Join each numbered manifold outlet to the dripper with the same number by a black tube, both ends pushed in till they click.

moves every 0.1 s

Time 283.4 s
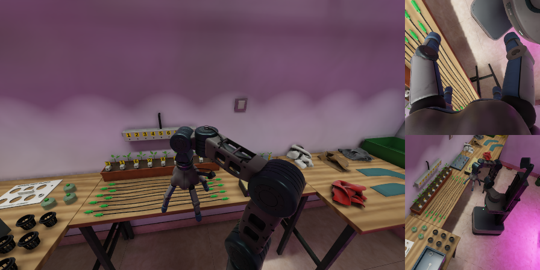C525 R485612347500600500414500449160t500407658i593500658m500593658r407500658e541556307 E469525

hold
R500498500
R500492500e500492500
R500483500e500483500
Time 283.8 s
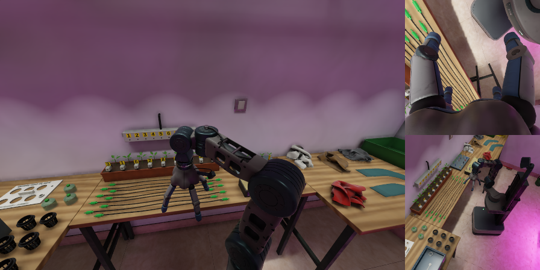C525 R485612347500600500414500449160t500407658i593500658m500593658r407500658e541557307 E469525

R500476500e501477501
R500472500e502477501
R500472500e502477500
R500475500e501478500
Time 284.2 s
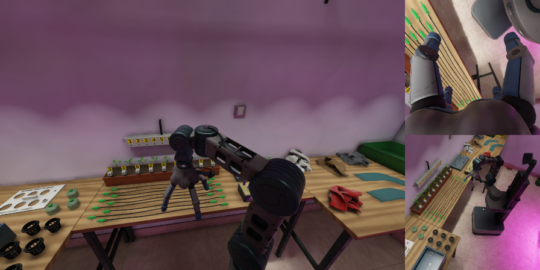C525 R485611347500600501414500449160t500407658i593500658m500593658r407500658e542557308 E469525

R500476500e500478500
R500477500e499478500
R500478499e498478499
R500483500e496479498
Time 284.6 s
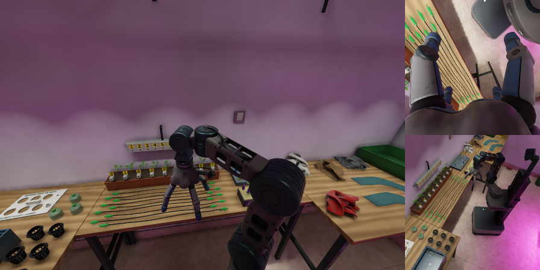C525 R485611347500600501414500449160t500407658i593500658m500593658r407500658e542557307 E469525

R500491500e497487498
hold
hold
hold
hold
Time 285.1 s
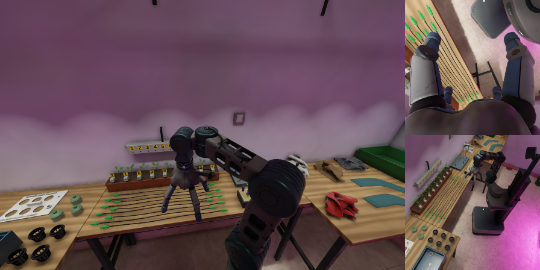C525 R485612347500600500414500449160t500407658i593500658m500593658r407500658e541556307 E469525

B500500501
B500500507
B500500518
B500500531
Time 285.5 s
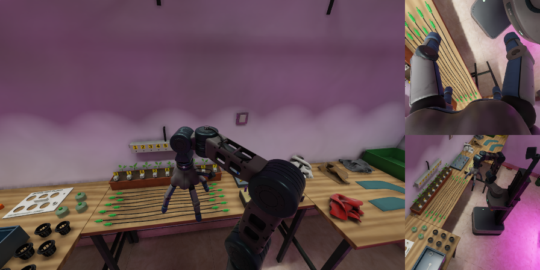C525 R485612347500600500414500449160t500407658i593500658m500593658r407500658e542556307 E469525

R499500500 B500500542
B500500551
B500500558
B500500565
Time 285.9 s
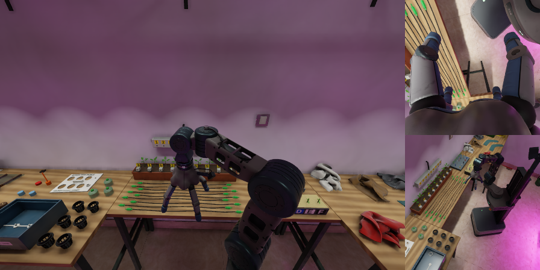C525 R485612347500600500414500449160t500407658i593500658m500593658r407500658e542556307 E469525

B500500570
R499500499 B500500574
B500500576
B500500577
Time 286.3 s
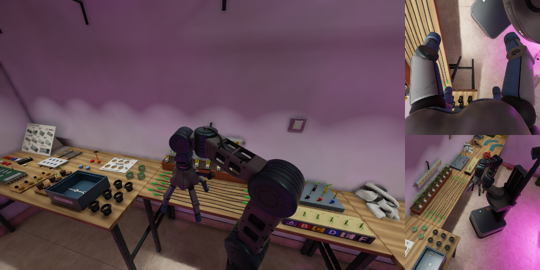C525 R484612347500600500414500449160t500407658i593500658m500593658r407500658e543556306 E469525

B500500576
B500500573
B500500568
B500500561
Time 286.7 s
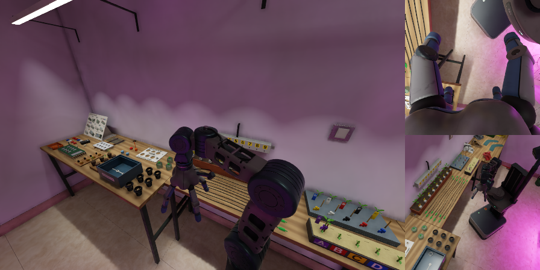C525 R484612347500600500414500449160t500407658i593500658m500593658r407500658e542556307 E469525

B500500554
B500500545
R501500501 B500500535
B500500524
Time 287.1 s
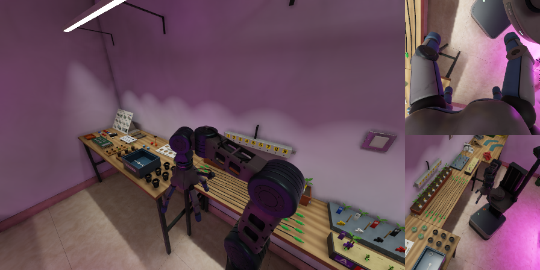C525 R485612347500600500414500449160t500407658i593500658m500593658r407500658e542556307 E469525

B500500513
B502500503
B510500497
R500500501 B522500494
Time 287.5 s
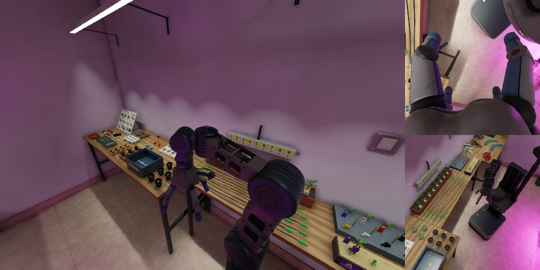C524 R484612347499600500414500449160t500407658i593500658m500593658r407500658e541556306 E469525

B534500491
B544499489
B552499486
B558499487
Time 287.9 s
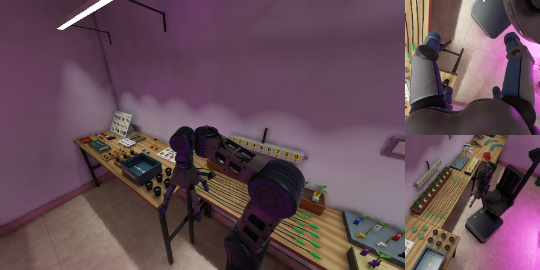C525 R485612347500600500414500449160t500407658i593500658m500593658r407500658e543556304 E469525

B562499487
B563499486
B562499486
B558499487
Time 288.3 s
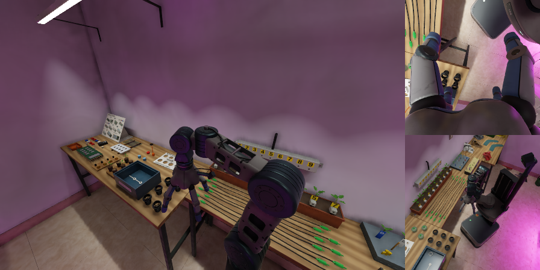C525 R485612347500600500414500449160t500407658i593500658m500593658r407500658e543556304 E469525

B551499488
B543500490
B533500493
B522500495
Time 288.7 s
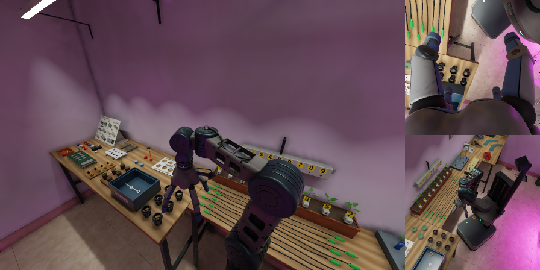C525 R485612347500600500414500449160t500407658i593500658m500593658r407500658e542556305 E469525

B510500496
B502500495
B499500489
B499500479
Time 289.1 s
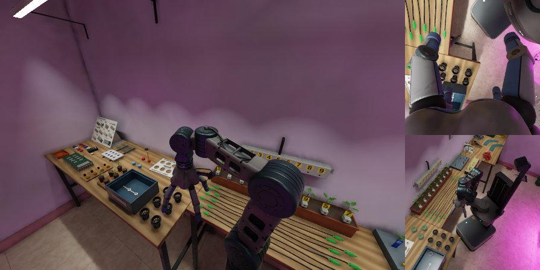C525 R485612347500600500414500449160t500407658i593500658m500593658r407500658e541556307 E469525

B500500469
R501500500 B500500460
B500500452
R501500500 B500500445
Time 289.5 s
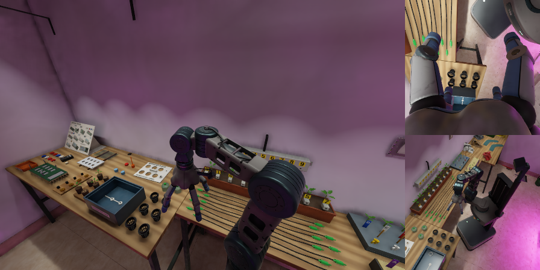C525 R485612347500600500414500449160t500407658i593500658m500593658r407500658e540556307 E469525

B500500439
B500500434
B500500429
B500500425
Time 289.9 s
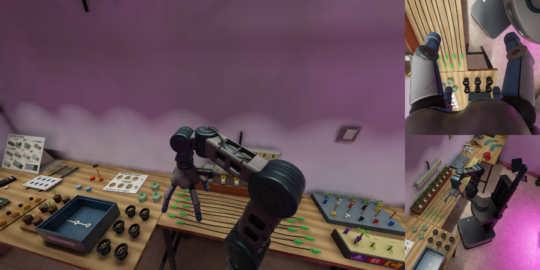C525 R485612347500600500414500449160t500407658i593500658m500593658r407500658e540556307 E469525

B500500422
B500500420
B500500420
B500500421
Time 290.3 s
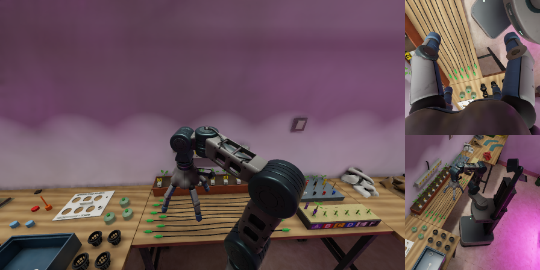C525 R485612347500600500414500449160t500407658i593500658m500593658r407500658e540556307 E469525

B500500423
B500500426
B500500430
B500500435
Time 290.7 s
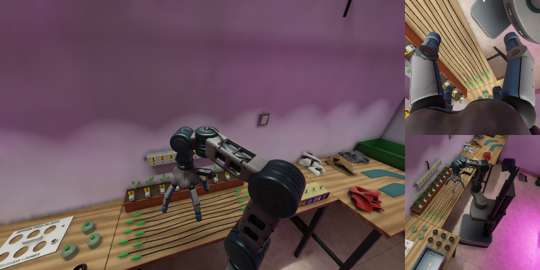C525 R485612347500600500414500449160t500407658i593500658m500593658r407500658e540556307 E469525

B500500442
B500500449
B500500456
B500500464
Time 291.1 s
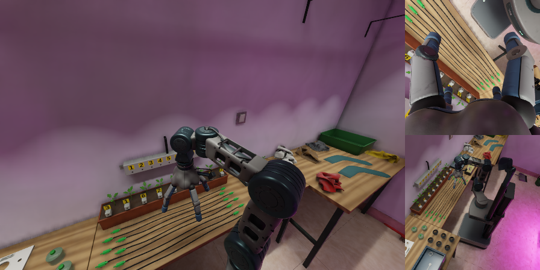C525 R485612347500600500414500449160t500407658i593500658m500593658r407500658e541556307 E469525

B500500474
B500500483
R499500499 B500500492
hold
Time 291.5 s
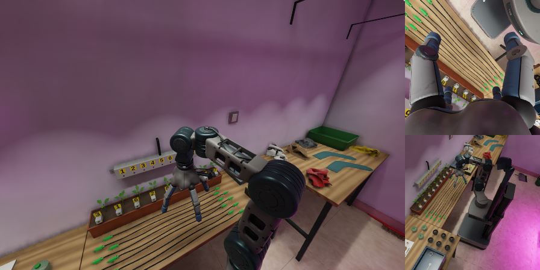C525 R485612347500600500414500449160t500407658i593500658m500593658r407500658e541556307 E469525

hold
hold
hold
E511512
E535538
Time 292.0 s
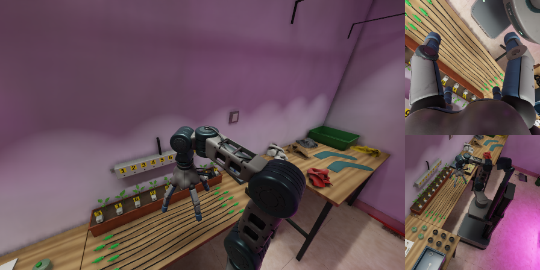C525 R486612347500600500414500450160t500407658i593500658m500593658r407500658e542556306 E470525

E562568
E579586
E576583
E553558
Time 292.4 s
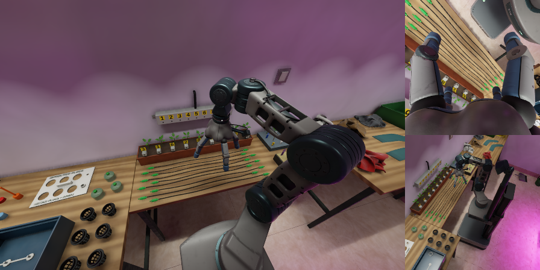C543 R521605349500600500403500477160t500407658i593500658m500593658r407500658e563549294 E486544

hold
hold
hold
hold
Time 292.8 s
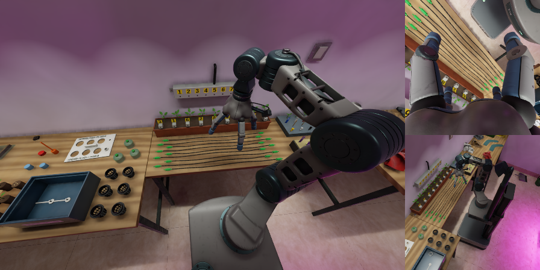C550 R533603348500600500401500486160t500407658i593500658m500593658r407500658e569547289 E492550

hold
hold
R500503503502503501500t500503500i497500500m500497500r503500500e491506488
R499506506504505502500t500512500i488500500m500488500r512500500e483512479
R495510508506508503500e481515477
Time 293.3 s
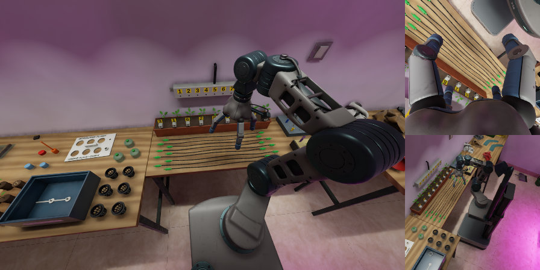C550 R532605350497600504400498491153t500414658i587500658m500587658r413500658e566549285 E492550

R496510509508511504500t500511500i489500500m500489500r511500500e485514478
R498512511510513505500t500511499i490500499m500490499r510500499e490513480
R497515514511514506500t500511500i489500500m500489500r511500500e496511482
R497516515512514506500t500511500i489500500m500489500r511500500
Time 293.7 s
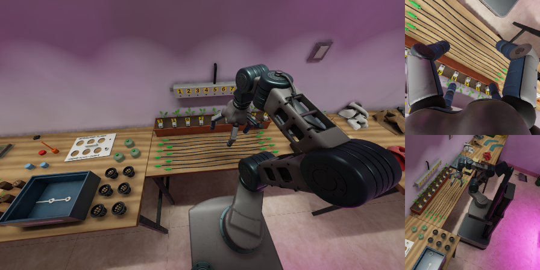C550 R530611356491598519401489510127t500428658i574500658m500574658r426500658e562554277 E492550

R497516514512514506500t500512500i489500500m500489500r511500500
R496516513511514506500t500512500i489500500m500489500r511500500
R495516514511514506500t500511500i489500500m500489500r511500500
R496514513510513505500t500512500i489500500m500489500r511500500
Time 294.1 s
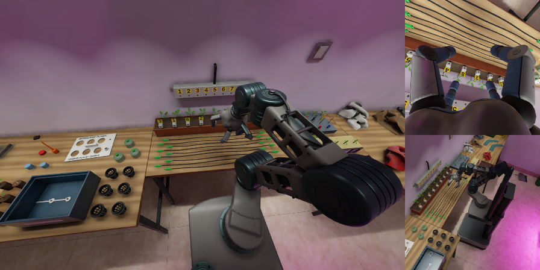C550 R529618362489592537406478527100t500442658i561500658m500561658r439500658e563558272 E492550

R497512511509511505500t500512500i489500500m500489500r511500500
R497512510508510504500t500512500i488500500m500488500r512500500e522505505
R498510509507509504500t500512500i488500500m500488500r512500500e542494523
R499508508505507503500t500512500i488500500m500488500r512500500e544483533
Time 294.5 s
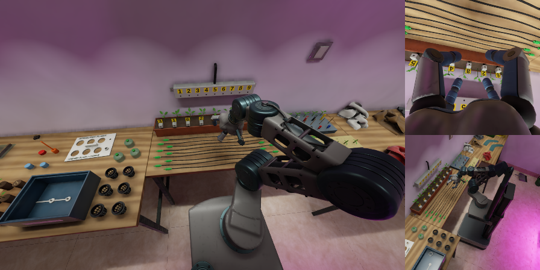C550 R528623367489587548413469537072t500457658i548500658m500548658r452500658e572559275 E492550

R499507505505506502500t500513500i487500500m500487500r513500500e532482530
R497507504505506502500t500513500i487500500m500487500r513500500e517488521
R496508505505506503500t500513500i487500500m500487500r513500500e506490515
R496510507506507503500t500506500i487500500m500487500r513500500e501488515
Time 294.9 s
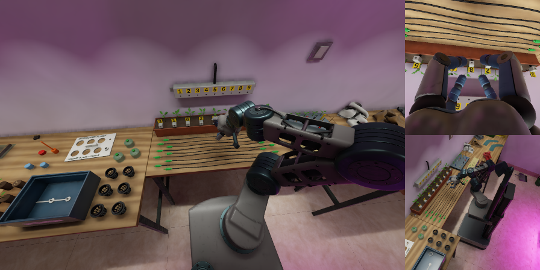C550 R527626369491583555418463543041t500473658i533500658m500533658r467500658e580553285 E492550

R497511508507508503500t500503499i492500499m500492499r508500499e496488515
R497509508506507503500t500513494i481500492m500481492r519500492e492491512
R498506506505505503500t500503500i496500500m500496500r504500500e493494508
Rt500512495i480500491m500480491r520500491
